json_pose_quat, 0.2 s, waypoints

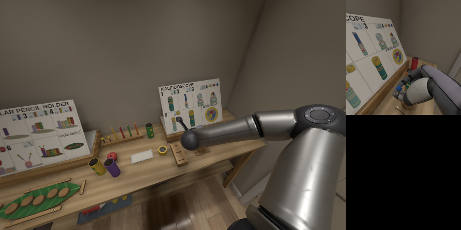R 492 -254 195, 69 7 -72, 9 -100 0, 2, tips 14 28 104, 14 49 105, 6 38 53, -9 36 47. Base. Head -19 39. Camera 131 -30 638, 73 -25 -63, -32 -95 0
{"arm": {"position": [0.492, -0.254, 0.195], "rotation": [0.018, -0.928, -0.044, -0.371], "gripper": 0.002, "thumb": [0.014, 0.028, 0.104], "index": [0.014, 0.049, 0.105], "middle": [0.006, 0.038, 0.053], "ring": [-0.009, 0.036, 0.047]}, "base": [0.000, 0.000, 0.000], "head": [-0.327, 0.687]}

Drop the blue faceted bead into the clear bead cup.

{"arm": {"position": [0.478, -0.314, 0.202], "rotation": [0.000, -0.929, 0.001, -0.371], "gripper": 0.000, "thumb": [0.015, 0.038, 0.101], "index": [0.016, 0.038, 0.101], "middle": [0.005, 0.037, 0.054]}}
